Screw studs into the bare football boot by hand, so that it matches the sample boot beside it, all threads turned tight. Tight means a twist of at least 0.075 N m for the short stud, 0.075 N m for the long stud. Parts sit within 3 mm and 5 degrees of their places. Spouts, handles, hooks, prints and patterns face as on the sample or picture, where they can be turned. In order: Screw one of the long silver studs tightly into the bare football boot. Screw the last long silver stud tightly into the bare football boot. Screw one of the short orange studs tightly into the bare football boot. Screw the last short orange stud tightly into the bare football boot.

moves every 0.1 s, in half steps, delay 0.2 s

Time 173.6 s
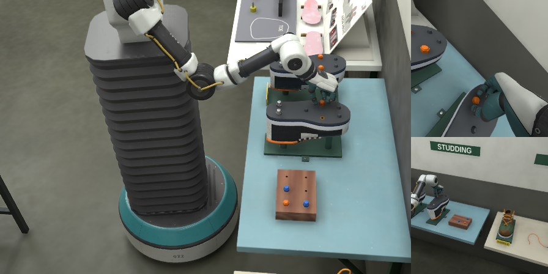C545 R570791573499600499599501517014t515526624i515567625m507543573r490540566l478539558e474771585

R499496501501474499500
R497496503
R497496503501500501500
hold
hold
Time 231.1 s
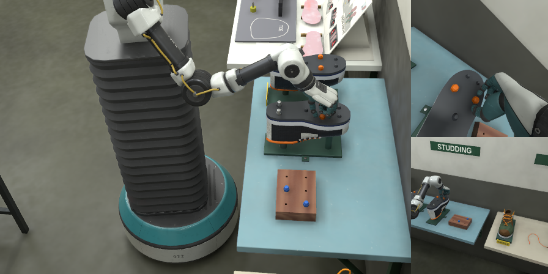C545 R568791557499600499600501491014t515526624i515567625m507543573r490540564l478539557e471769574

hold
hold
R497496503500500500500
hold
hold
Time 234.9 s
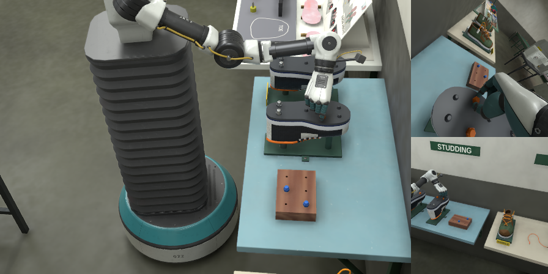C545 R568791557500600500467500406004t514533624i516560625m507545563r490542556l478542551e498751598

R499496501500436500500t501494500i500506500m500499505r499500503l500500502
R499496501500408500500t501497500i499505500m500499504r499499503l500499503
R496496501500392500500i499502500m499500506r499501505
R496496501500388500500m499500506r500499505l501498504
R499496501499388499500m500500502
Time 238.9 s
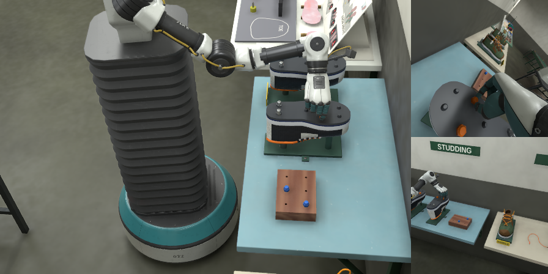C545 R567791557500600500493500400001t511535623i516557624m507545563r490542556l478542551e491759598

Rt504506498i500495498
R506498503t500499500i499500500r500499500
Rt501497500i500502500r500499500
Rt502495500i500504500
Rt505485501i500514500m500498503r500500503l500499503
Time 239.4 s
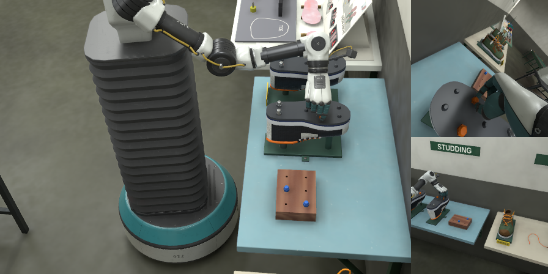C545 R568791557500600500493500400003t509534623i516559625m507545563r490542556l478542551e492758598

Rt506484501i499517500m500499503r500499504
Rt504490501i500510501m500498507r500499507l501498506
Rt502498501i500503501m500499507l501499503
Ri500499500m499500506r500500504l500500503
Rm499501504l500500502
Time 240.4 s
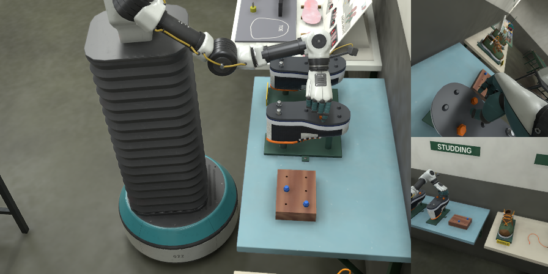C545 R568788557500600500495500400025t515519625i515574625m506544574r490541565l478540558e492758598

R490460498486466494500l500499501
R489460497486464494500
R487462495485464492500
R485464492486464491500
R481468491489464491500
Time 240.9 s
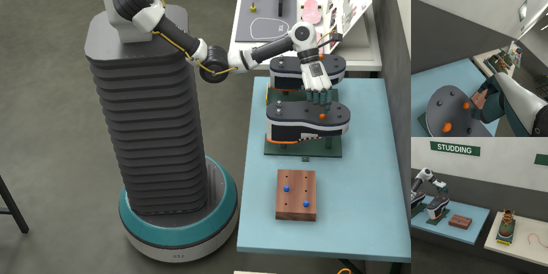C545 R566779556506599489525488404025t515519625i515574625m506544574r490540566l479539560e485765598

R476468489489464491500
R475470488489464488500
R475472485491464487500
R474476484491464487500
R472478482491464487500
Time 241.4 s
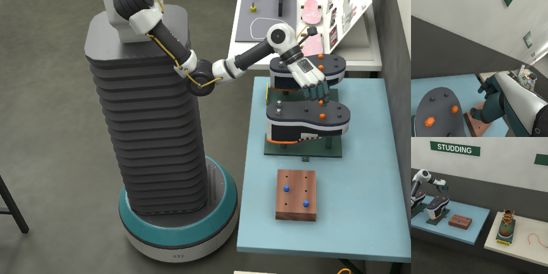C545 R562771552520596483553474419025t515519625i515574625m506544574r490540566l479539560e473773592

R470482482493464487500
R468486480493466487500
R470490482495468488500
R479492492497478491500
hold
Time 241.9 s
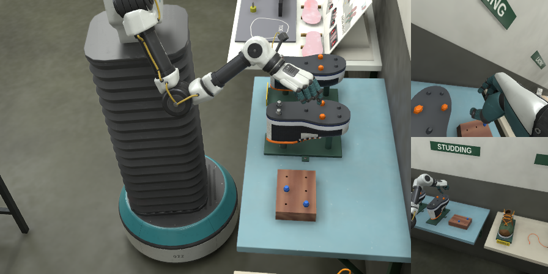C545 R555767547537592485572462442025t515519625i515574625m506544574r490540566l479539560e455777573

hold
R501498504
hold
hold
hold
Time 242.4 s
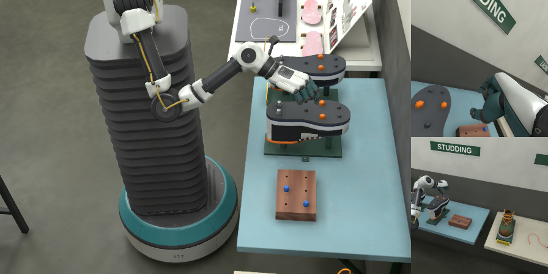C545 R554766546540591487575460447025t515519625i515574625m506544574r490540566l479539560e447775563

hold
hold
hold
hold
hold
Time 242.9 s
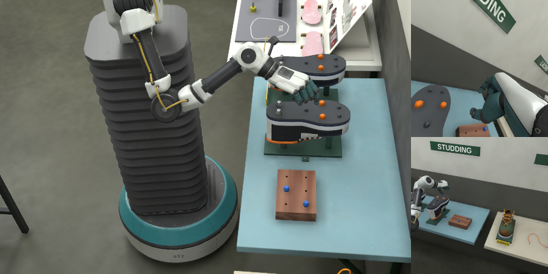C545 R553767546540591487575460447025t515519625i515574625m506544574r490540566l479539560e447774563

hold
hold
hold
hold
hold
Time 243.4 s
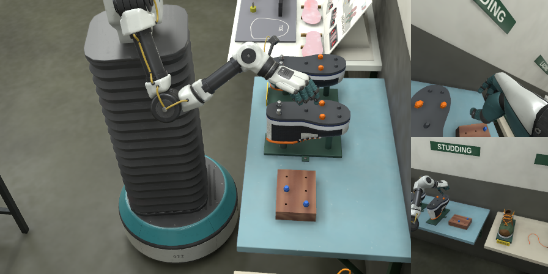C545 R553767546540591487575460447025t515519625i515574625m506544574r490540566l479539560e447774563

done
